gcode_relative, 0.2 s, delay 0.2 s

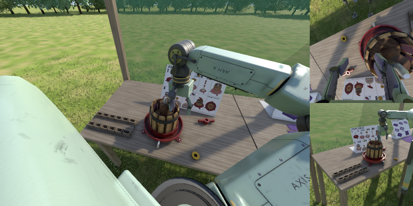R 553 165 992, 1 -16 -99, -5 99 -16, 70. Base. Camera 220 52 1351, 56 45 -70, 62 -78 0

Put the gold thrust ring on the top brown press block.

G91 G1 X-8.4 Y-34.7 Z-19.3 A1.6 B2.9 C-6.0 S69.5
